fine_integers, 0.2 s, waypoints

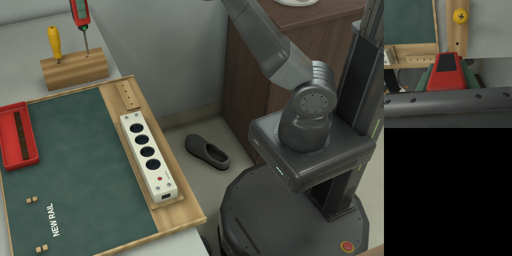R 561 -431 251, 0 0 -100, -3 -100 0, 42. Camera 789 701 910, -32 -63 -71, -89 45 0
56069,-43114,25056,-31369,481,-26,4191

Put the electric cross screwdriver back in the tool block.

55905,-46272,24017,-31420,488,-51,3190
